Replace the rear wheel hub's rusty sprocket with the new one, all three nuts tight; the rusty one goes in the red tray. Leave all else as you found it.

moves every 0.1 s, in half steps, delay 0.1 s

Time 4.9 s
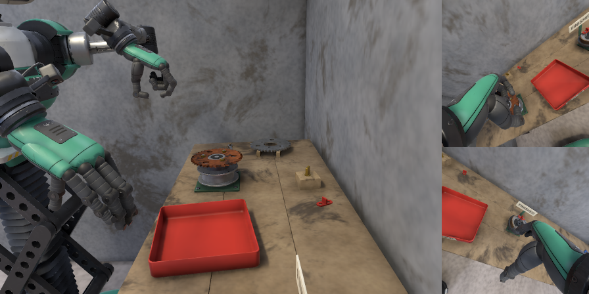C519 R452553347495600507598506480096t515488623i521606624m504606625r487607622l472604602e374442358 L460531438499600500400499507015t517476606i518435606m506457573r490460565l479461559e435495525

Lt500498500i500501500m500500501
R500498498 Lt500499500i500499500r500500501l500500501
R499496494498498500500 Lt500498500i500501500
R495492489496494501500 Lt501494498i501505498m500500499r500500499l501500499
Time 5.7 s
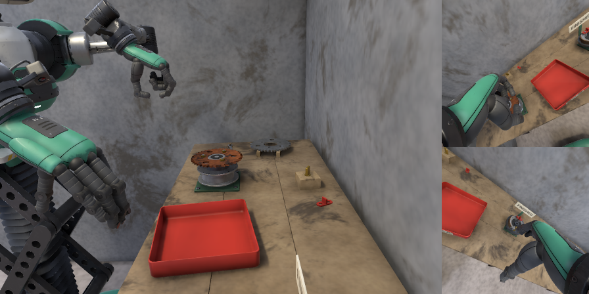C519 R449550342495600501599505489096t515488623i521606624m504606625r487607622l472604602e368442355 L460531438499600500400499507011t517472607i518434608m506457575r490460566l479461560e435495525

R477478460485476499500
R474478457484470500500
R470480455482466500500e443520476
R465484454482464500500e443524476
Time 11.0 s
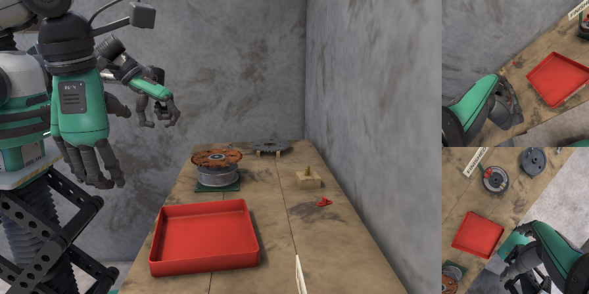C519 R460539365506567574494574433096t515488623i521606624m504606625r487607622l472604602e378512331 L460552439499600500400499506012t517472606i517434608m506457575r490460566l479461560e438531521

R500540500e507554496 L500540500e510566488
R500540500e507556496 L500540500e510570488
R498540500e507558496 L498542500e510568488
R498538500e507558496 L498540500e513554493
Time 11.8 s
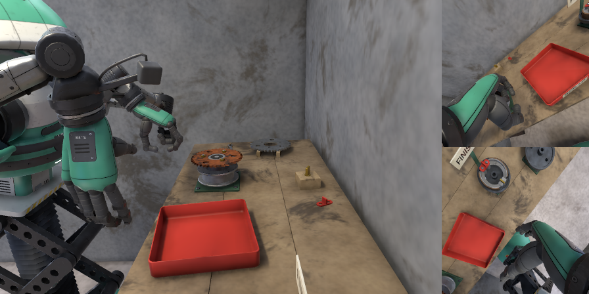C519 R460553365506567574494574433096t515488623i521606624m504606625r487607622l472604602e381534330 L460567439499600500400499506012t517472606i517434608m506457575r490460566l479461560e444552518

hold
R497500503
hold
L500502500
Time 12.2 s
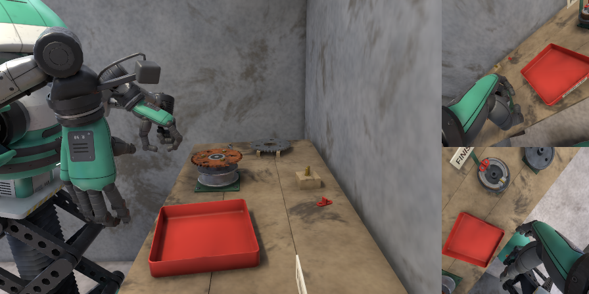C519 R459552365506567574495574433096t515488623i521606624m504606625r487607622l472604602e381534330 L460566439499600500400499506012t517472606i517434608m506457575r490460566l479461560e444551518

R502502500 L502502502500504500500
L510502510500520500500e498480539
L524504523500540500500e494468577
L542504540500564500500e480480605
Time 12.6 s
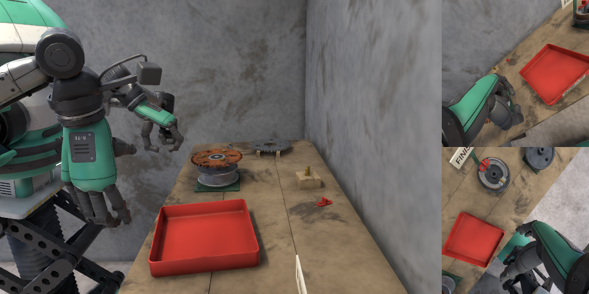C519 R460553365506567574494574433096t515488623i521606624m504606625r487607622l472604602e382534330 L462566440499600500402499520012t517472606i517434608m506457575r490460566l479461560e443548525

L554506551500586500500e464506614
L563504556498598500500e455516604
L566506557498602500500
L566504557498602500500
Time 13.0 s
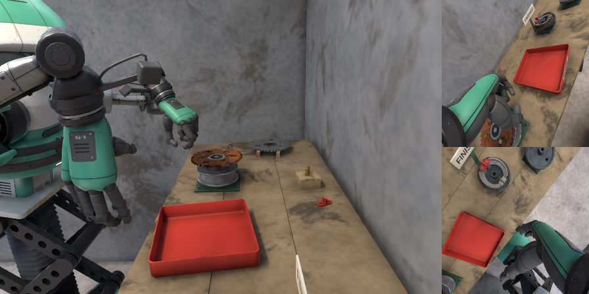C519 R460553366506567574494574433096t515488623i521606624m504606625r487607622l472604602e381534330 L474568451499600501433498574012t517472606i517434608m506457575r490460566l479461560e436549544

L568504559498602498500
L568504559498604498500
L568506559498606498500
L563512554500608498500e537476435
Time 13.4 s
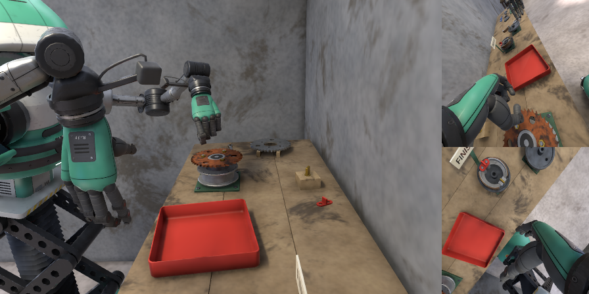C519 R460553365506567574494574433096t515488623i521606624m504606625r487607622l472604602e381534330 L487569463499600500498500600012t517472606i517434608m506457575r490460566l479461560e437550542

L555520545500610498500e541462415
L540528534502606498500
L526534523502598498500
L513534513502580498500
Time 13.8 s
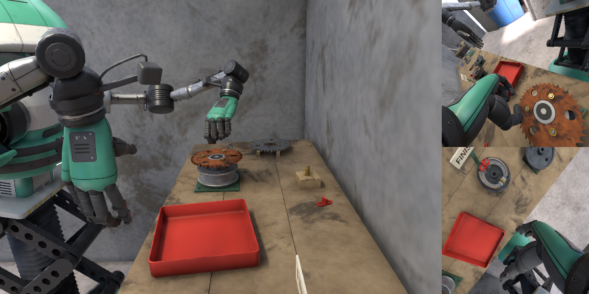C519 R460553365506567574494574433096t515488623i521606624m504606625r487607622l472604602e382534330 L495573470500600499559501580012t517472606i517434608m506457575r490460566l479461560e443545529

L505528505502558500500
L502518502504534499500e505478458
L500510502e503484485
L500502502502504498500e500490502
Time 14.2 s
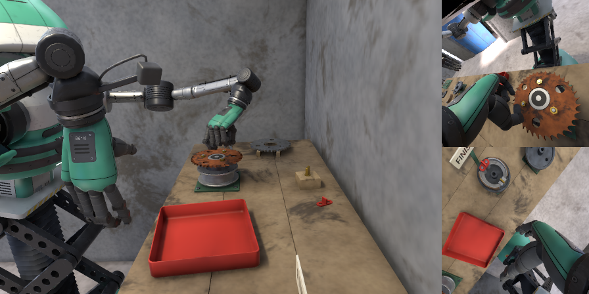C519 R460553365506567574494574433096t515488623i521606624m504606625r487607622l472604602e382534330 L496579471500600500584500554012t517472606i517434608m506457575r490460566l479461560e446539515

Le501494504
L500500500
hold
hold
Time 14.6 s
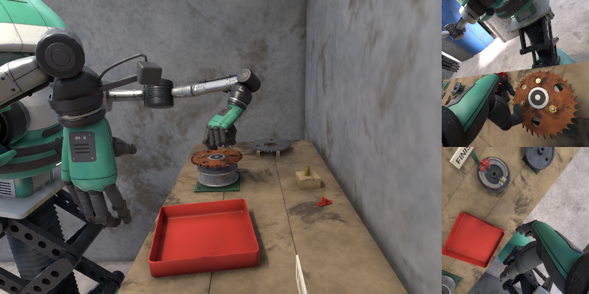C519 R460553365506567574494574433096t515488623i521606624m504606625r487607622l472604602e382534330 L496579471500600500585500553012t517472606i517434608m506457575r490460566l479461560e446538515

L500502500
L500506500500502500500t500497499i500503499m500500499r500500499l500500499
L500510500500504500500t500499500i500501500l501500500
L500510498500506500500t500497499i500503499l500500499
L500512498t501495498i501505498m500500497r500500497l500500498e501494496
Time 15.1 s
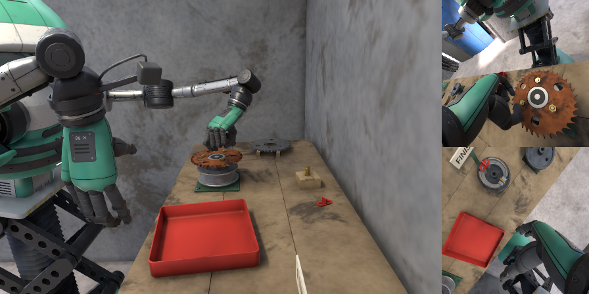C519 R460553365506567574494574433096t515488623i521606624m504606625r487607622l472604602e382534330 L496580471500600500585500552009t517470606i518435607m506457574r490460566l479461559e446539514

L500512500500504500500t500501500i500500501m500500501r500500501l500500501e502494498
L500512502500504500500t500502501i500499501r500500501l500500501e501496496
L498512500500506500500
L500510498
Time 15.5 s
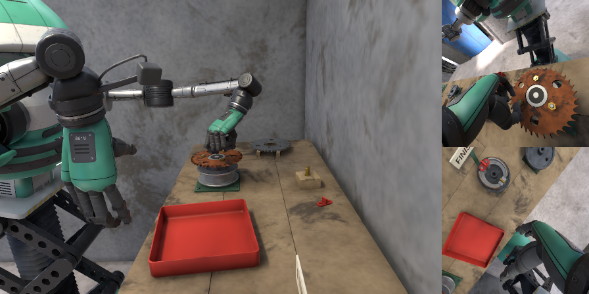C519 R460553365506567574494574433096t515488623i521606624m504606625r487607622l472604602e382534330 L496583471500600500587500549008t518470606i518436608m506457574r490460566l479461560e446538513

L500512498500504500500m500499500
L500512500500504500500
L500512500500504500500
L500512500500504500500
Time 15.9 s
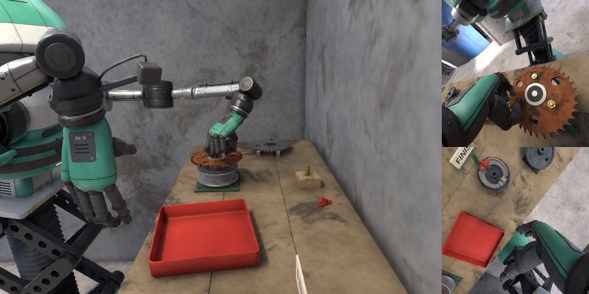C519 R460553365506567574494574433096t515488623i521606624m504606625r487607622l472604602e382534330 L496585471500600500589500547009t518471606i518436608m506456574r490460566l479461560e446539512

L500512500
L500512500502504500500
L500512500
L500510498500502500500
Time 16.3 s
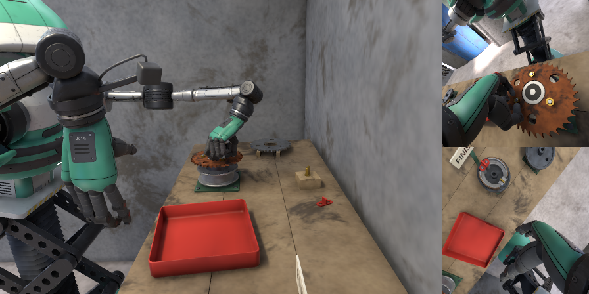C519 R460553365506567574494574433096t515488623i521606624m504606625r487607622l472604602e382534330 L497588471500600500590500544009t518471606i518436608m506456574r490460566l479461560e446540510

L500510500
L500498500
Li499499501
hold
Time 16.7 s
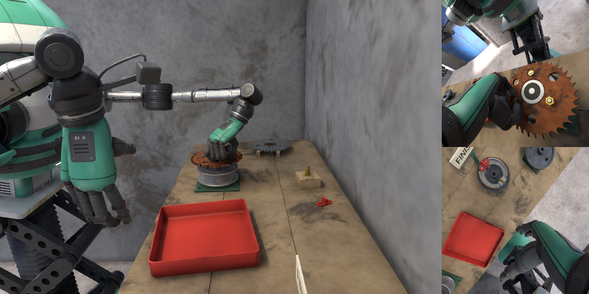C519 R460553365506567574494574433096t515488623i521606624m504606625r487607622l472604602e381534330 L496588470500600500590500544009t518471606i518436607m506456574r490460566l479461560e446540510

hold
hold
hold
L498498500
L497496503
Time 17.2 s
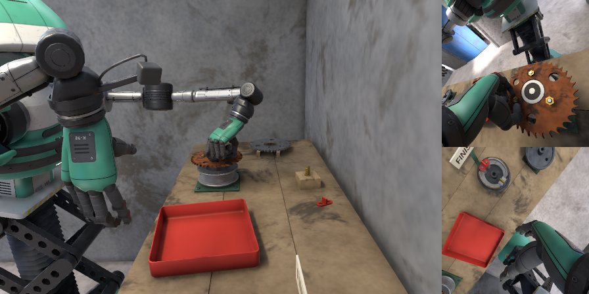C519 R460553365506567574494574433096t515488623i521606624m504606625r487607622l472604602e382534330 L496588470500600500590500544010t518471606i518435608m506456574r490460566l479461560e446540510

hold
hold
hold
L500498500500498500500t500497500i500503500
L500498500500496500500t500495500i501505500
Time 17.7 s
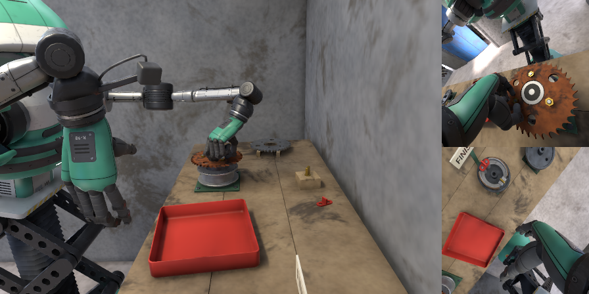C519 R460553365506567574494574433096t515488623i521606624m504606625r487607622l472604602e382534330 L496588471500600500590500544009t518470606i518436608m506456574r490460566l479461560e446540511

L500500500500494500500i501505500
L498500500500494500500i501505500
L498500500500492500500t500501500i500505500
L500500500500484500500t500503500i500505500
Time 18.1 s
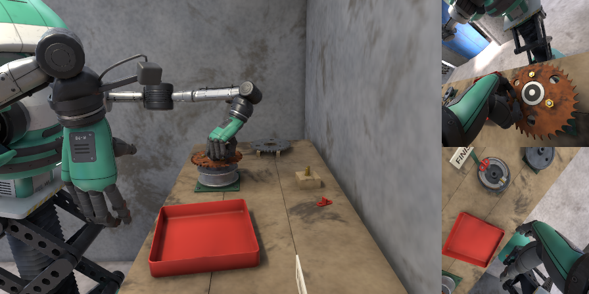C519 R460553365506567574494574433096t515488623i521606624m504606625r487607622l472604602e382534330 L496588471500600500588500548003t517467606i519442608m506456574r490460566l479461560e446540513

L500500500500464500500t500502500i500501500
L500500502498440500500t500498499i500503498m500500499
L500500502498410500500t501495498i501504497m500500497r500500497l501500497e477528610
L500500502498388500500t501494498i501505497
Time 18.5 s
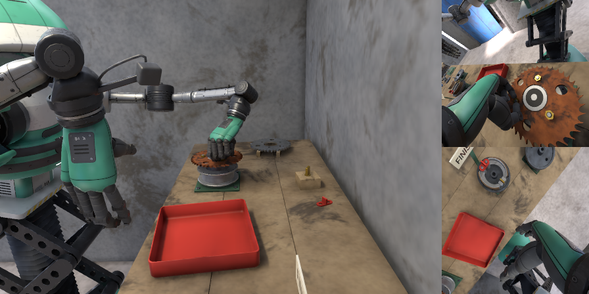C519 R460553365506567574494574433096t515488623i521606624m504606625r487607622l472604602e381534330 L496588471500600500570499572003t517468606i518443608m506456574r490460566l479461559e445543521

L498502502498378500500t501494498i502507497m500500497r500500497
L497502503498376500500i501508496m500500497r500500497l500500498e448510616
L496502501498380500500t501494497m500500497r500500497l500500498
L496504501498386500500t501493497i501509495m500500497r500500497l500499498
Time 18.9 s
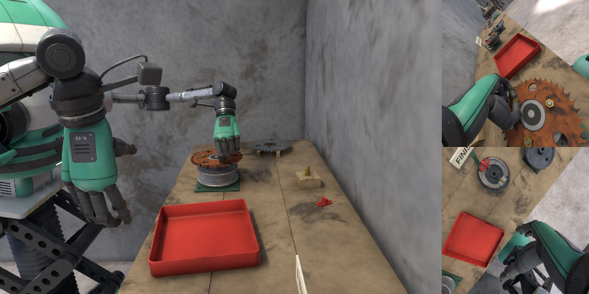C519 R460553365506567574494574433096t515488623i521606624m504606625r487607622l472604602e381534330 L497587471500600501493499600002t517467606i518442609m506456569r490460562l479461556e437547545

L496504501498392500500m500500497r500500497l501499498
L494504499498396500500
L494504499498394500500m500500497r500499498l500499498
L494506499500390500500
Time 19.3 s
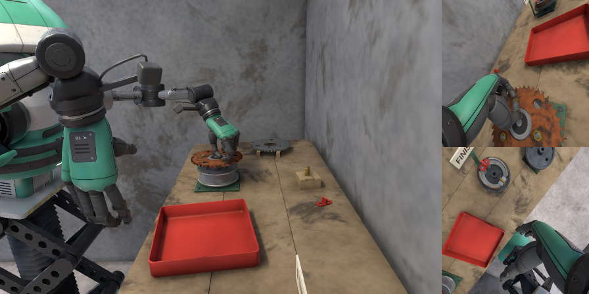C519 R460553365506567574494574433096t515488623i521606624m504606625r487607622l472604602e382534330 L497587472499600500421499561002t517466606i518442609m506456566r491460558l479460553e430544556

L494506499500386500500
L496506499502382500500m500499498r499499498l500499498
L496504499502378500500
L496504499502376500500
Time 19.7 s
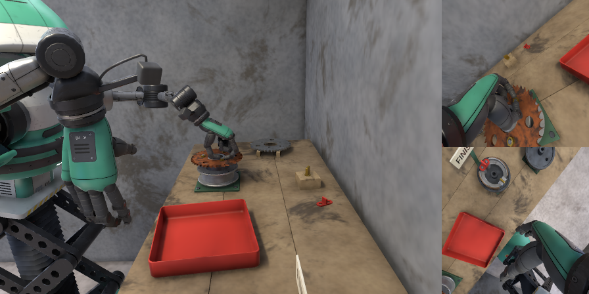C519 R460553365506567574494574433096t515488623i521606624m504606625r487607622l472604602e382534330 L497587472499600499400499496002t518466606i518442609m506455563r490459557l478459551e434545550

L495504497502374500500t500495498r500498499e542504394
L495506497502374500500e540470393
L497506497502374502500e534434394
L498504498502374502500e524412394
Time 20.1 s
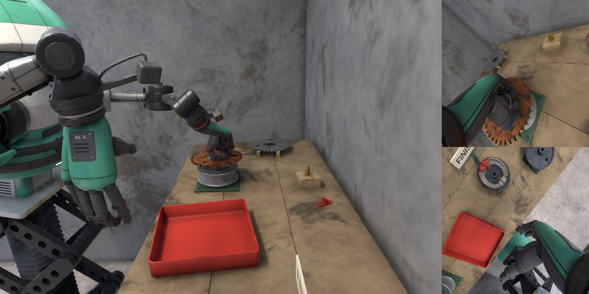C519 R460553366506567574494574433096t515488623i521606624m504606625r487607622l472604602e382534330 L496587472500600499439499421002t518466605i518442609m506455563r490457556l478458551e443544531

L498504498502378502500e512416395
L498502500502396500500e503440411
L500502500500420500500e497466433
L500502500500454500500
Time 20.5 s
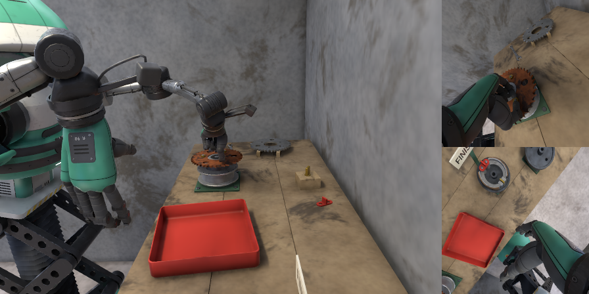C519 R460553365506567574494574433096t515488623i521606624m504606625r487607622l472604602e381534330 L496587471500600500517500402002t518466605i518442609m506455563r490457556l478458551e446527508

hold
Li502510494
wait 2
L500502500500502500500t500498499i501505497
L498500500500504500500t500501500i500500501e500490500
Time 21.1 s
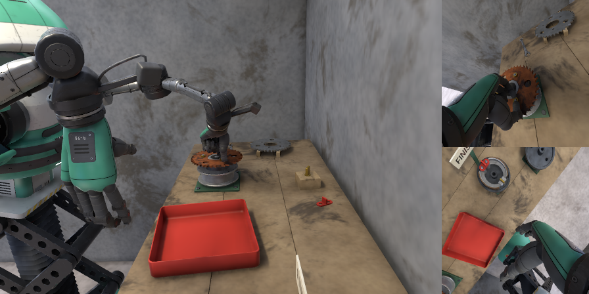C519 R460553365506567574494574433096t515488623i521606624m504606625r487607622l472604602e381534330 L496587471500600500525500403002t518466605i518442609m506455563r490457556l478458551e445527506

L498500500500518500500i500499500e497474507
L498502500500538500500t500502500i500498500
L500500502500568500500t500503501i500497500
L501500504500598502500t500504501i500496500e492464565
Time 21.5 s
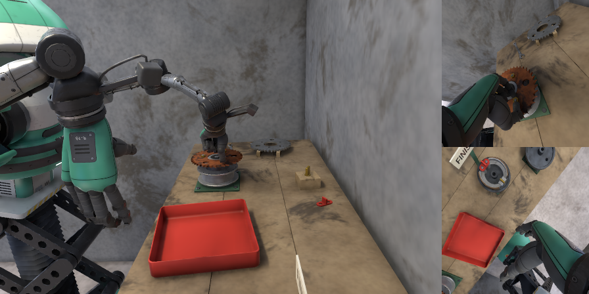C519 R460553365506567574494574433096t515488623i521606624m504606625r487607622l472604602e382534330 L496587471500600500499500400005t518468606i518440609m506455563r490457556l478458551e445522511

L501498504502616502500t500503500i499496500
L498500502502620500500t500501500i499496500m500501503r500501502l500501501
L500500500500622500500m500501504r500502504l500501503
L500500500500622500500i500499499m500501506r500501504
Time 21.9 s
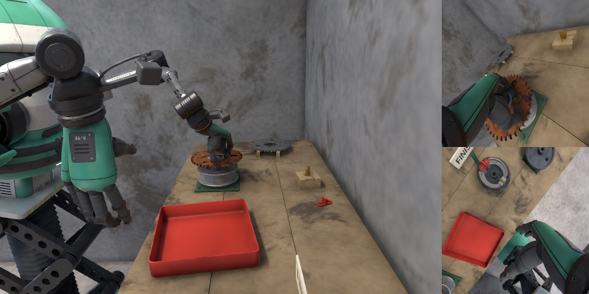C519 R460553365506567574494574433096t515488623i521606624m504606625r487607622l472604602e382534330 L496587471500600500426500433010t518471606i517435609m506456565r490458557l478459552e441516529

L500500500500622502500r500500503l500500503e463500602
L500502500500622502500m500500503r500500502e458504597
L500500500498616500500m500500503r500502503
L502500500498606500500t499500500m500500504r500502503l500500502e464518569
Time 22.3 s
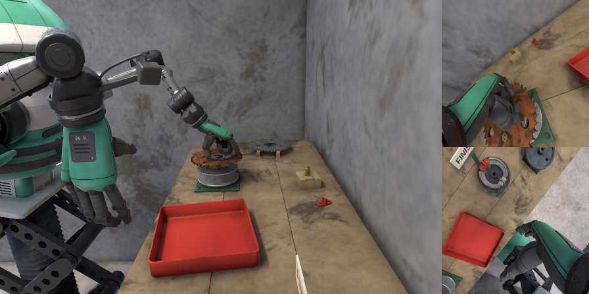C519 R460553365506567574494574433096t515488623i521606624m504606625r487607622l472604602e382534330 L496587471500600501401499511010t518470606i518435608m506456570r490459561l478459555e434517548

L502500500498598500500m500500503r500501503
L504500499498590500500
L502500500498584500500r500500502l500500501e492522518
L504498499498582500500l501502502
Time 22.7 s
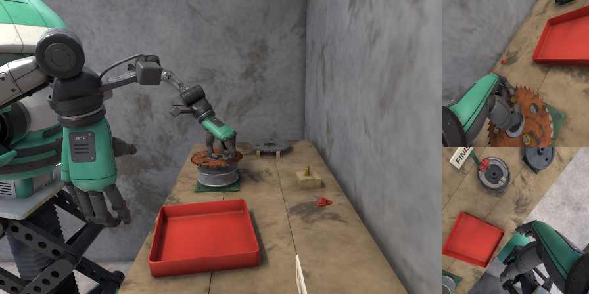C519 R460553365506567574494574433096t515488623i521606624m504606625r487607622l472604602e382534330 L496588471500600501427499569010t517470606i517435608m506457573r490460564l478459556e430521555

L502498498498586500500m500500501l501502502e510564500
L502502500500590500500l501501502e521580485
L502502502500596500500r500499501
L502498500500608500500m500500501
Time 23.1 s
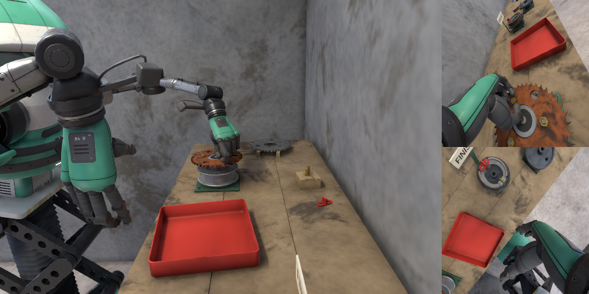C519 R460553365506567574494574433096t515488623i521606624m504606625r487607622l472604602e381534330 L497588471500600501480499598010t517470606i517435608m506457574r490460565l479461559e434533552

L499498496500620500500l500500501
L499498496500624500500e552510382
L499498496500616500500
L500498498502596498500
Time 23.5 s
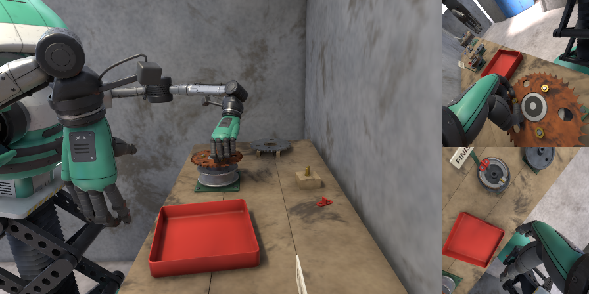C519 R460553365506567574494574433096t515488623i521606624m504606625r487607622l472604602e382534330 L496588471500600499558501581009t517470606i517435608m506457574r490459566l479461560e443537531

L498498500502568500500
L498498502504536499500
hold
hold
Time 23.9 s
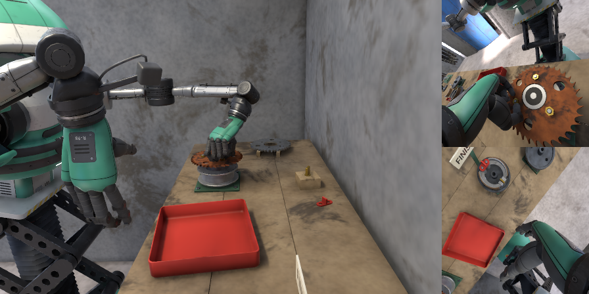C519 R460553365506567574494574433096t515488623i521606624m504606625r487607622l472604602e382534330 L496587471500600499581501559009t517470606i517435608m506457574r490459566l479461560e446537519

hold
L500500500500494500500t500498500i500502500
L500500500500490500500t500495500i500505500
L500500502500490500500
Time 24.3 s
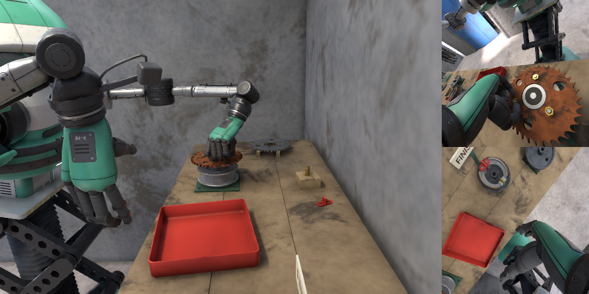C519 R460553365506567574494574433096t515488623i521606624m504606625r487607622l472604602e382534330 L496588471500600500579500562007t517468606i518437608m506457574r490459566l479461560e445537520

L500498502500492500500i501505500
L500500500500490500500t501503500i501505500
L498500498500484500500i501505500
L498500500500464500500t500503500i500505500e490496549
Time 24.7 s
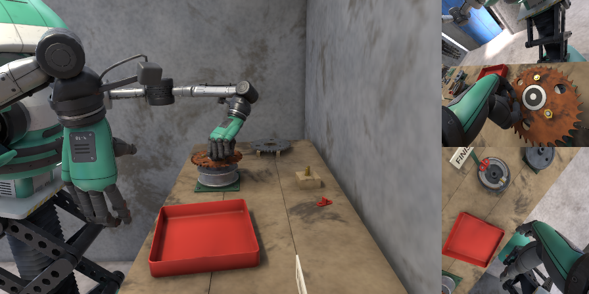C519 R460553365506567574494574433096t515488623i521606624m504606625r487607622l472604602e382534330 L496588471500600500574500568004t518469606i519443608m506457574r490459566l479461560e445537523

L500500502500440498500t500498499i500502498
L501500504500412500500t500494498i500503497m500500497r500500497l500500497
L501500504498394500500t501491497i502506495l501500497e457494612
L499500504498384500500t501494498m500500497r500500497
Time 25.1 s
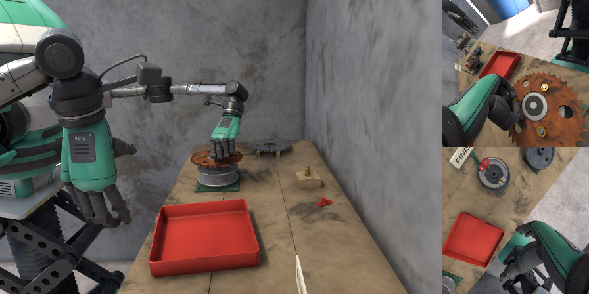C519 R460553365506567574494574433096t515488623i521606624m504606625r487607622l472604602e382534330 L497588471500600501527499596002t518467606i518442608m506457572r490459564l479461557e440536541

L498500502498382500500t501493497i502509495m500500497r500500497l501499498
L497500503498392500500m500500497r500500497l501500498e459466564
L497502503498404498500m500500497r500500497l500500498
L497502503500410498500i501509496m500500497r500500497l500500498
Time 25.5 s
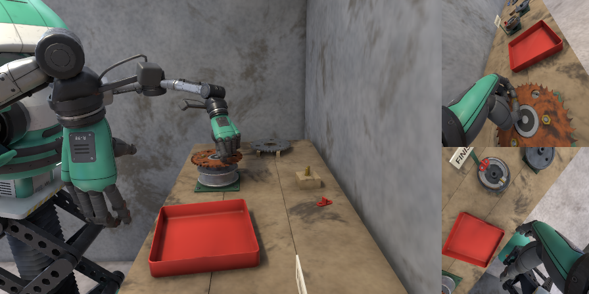C519 R460553365506567574494574433096t515488623i521606624m504606625r487607622l472604602e382534330 L497587471500600500455499589002t518466606i519442608m506457568r490460561l479460555e432530555

L497502503500412500500
L497502503500412500500t501495498m500500497r500499497l500499498
L497504503500406500500
L495504505500398500500
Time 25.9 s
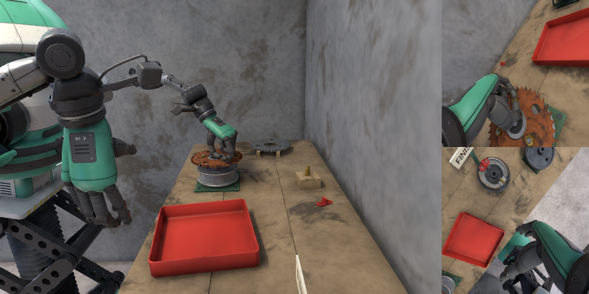C519 R460553365506567574494574433096t515488623i521606624m504606625r487607622l472604602e382534330 L497587471500600500416500554001t518466606i520442609m506456565r490459558l479460553e430525555

L495504505502392500500m500499498r499499499l500499499
L495504505502386500500i500510495r499499499l500499499
L495504503502382500500l500499499e544494412
L495502503502380500500m500499499r500499499
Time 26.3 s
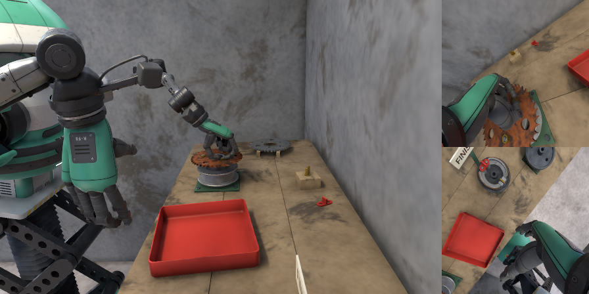C519 R460553365506567574494574433096t515488623i521606624m504606625r487607622l472604602e382534330 L497587471500600499404500471002t519465606i518442609m506456563r490458557l478458551e438523542

L495502503502380500500e537508400
L494502501502380500500t499495498e531510397
L494502501502380502500e519490393
L494502499500380502500e511484393
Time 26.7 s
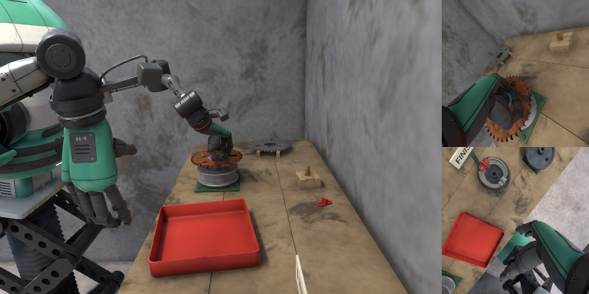C519 R460553365506567574494574433096t515488623i521606624m504606625r487607622l472604602e382534330 L496587471500600499457499410002t519466606i518442609m506455563r490457556l478458551e444523522

L496500499500390500500
L496500499502408500500e503514430
L496500499502434500500e499506449
L498500498500466500500i502509494
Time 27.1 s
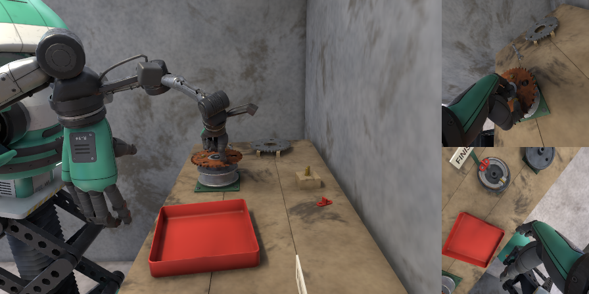C519 R460553365506567574494574433096t515488623i521606624m504606625r487607622l472604602e382534330 L496587471500600500520500402003t519466606i518443609m506455563r490457556l478458551e445523507

hold
hold
hold
Lt499495498i502507496
L498500500502508500500t500498499i501503498
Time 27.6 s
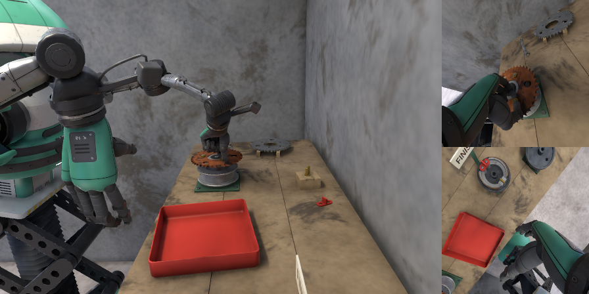C519 R460553365506567574494574433096t515488623i521606624m504606625r487607622l472604602e382534330 L496587471500600500525500403003t519466606i519443609m506455563r490457556l478458551e445523506

L498500500502526500500t500501500i499500500
L498502500500550502500t500502500i499498500
L498502502500580502500t500503501e495468550
L498500502500606500500t500503500i500497500
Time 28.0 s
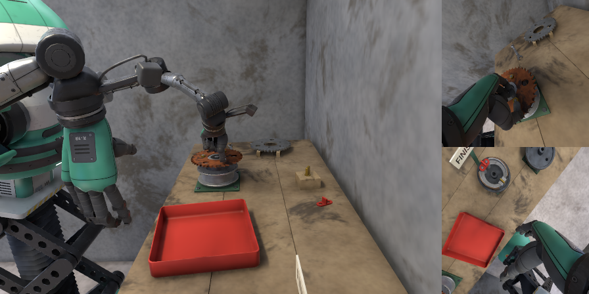C519 R460553365506567574494574433096t515488623i521606624m504606625r487607622l472604602e382534330 L496587471500600500492500400005t519468606i518441609m506455563r490457556l478458551e444520512

L500498502502618500500t499505500i499494500m500500501r500500501l500500501e482458586
L500498502500620500500t499503500i499494499m500501505r500500503l501502503
L500500502500622502500t499500500i500497499m500502507r500501503l500501503e473474598
L498500502500622500500m500502508r500502507l500502505
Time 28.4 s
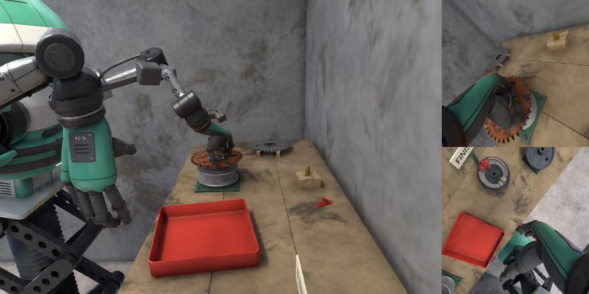C519 R460553365506567574494574433096t515488623i521606624m504606625r487607622l472604602e382534330 L496587471499600500420500440011t518472606i517435608m506456567r490458559l478460554e440513530

L498500500500622500500t499499500m500500506e460496599
L498502500500620500500m500500504r500500504l500500503
L502500500500612500500r500500502l501500502e462518578
L502500500498604500500m500500501r500500502
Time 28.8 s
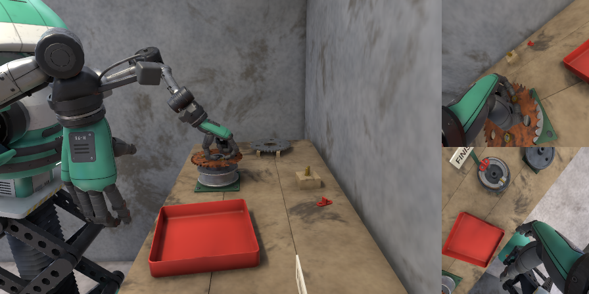C519 R460553365506567574494574433096t515488623i521606624m504606625r487607622l472604602e381534330 L496587471500600501402500518010t518471606i518435608m506457573r490459564l478460558e433514548

L504500499498596500500m500500501e478518542
L504498501498588500500l500500501
L504498499498582500500
L503500497498582502500e506564511
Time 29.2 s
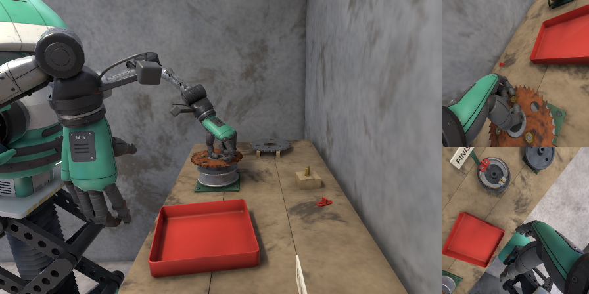C519 R460553365506567574494574433096t515488623i521606624m504606625r487607622l472604602e381534330 L496587471500600501432500573010t518471606i518435608m506457574r490459566l478460559e430519554

L502498498498586500500e516588499
L500500500498592500500
L502498502500602500500
L500500498500614500500
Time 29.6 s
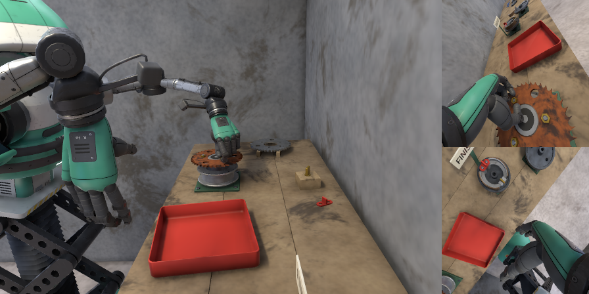C519 R460553366506567574494574433096t515488623i521606624m504606625r487607622l472604602e381534330 L496587472500600501488499599010t518471606i518435608m506457574r490459566l478460559e435533550

L499500496500620500500
L501500496500622500500e549506377
L500498498502608498500
L500496498502588498500
